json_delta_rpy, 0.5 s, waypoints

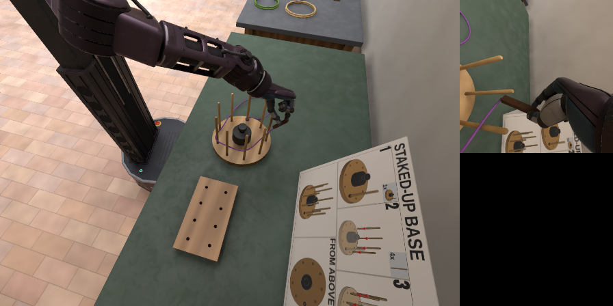R 628 -316 181, 33 -43 -84, 85 52 7, 2, tips 13 29 104, 13 50 105, 5 38 53, -9 35 47, -18 35 43. Base. Camera 518 -707 628, -5 51 -86, 99 11 1

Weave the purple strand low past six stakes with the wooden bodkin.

{"arm": {"position": {"x": -5.1, "y": 144.3, "z": -23.6}, "rotation": {"roll": 8.7, "pitch": 7.5, "yaw": -10.0}, "grip": 0.00, "thumb": {"thumb_x": 3.2, "thumb_y": 22.1, "thumb_z": -9.1}, "index": {"index_x": 4.0, "index_y": -21.6, "index_z": -10.8}, "middle": {"middle_x": 0.0, "middle_y": 0.0, "middle_z": -0.1}, "ring": {"ring_x": -0.2, "ring_y": 0.1, "ring_z": -0.2}, "little": {"little_x": 0.3, "little_y": 0.0, "little_z": 0.1}}}
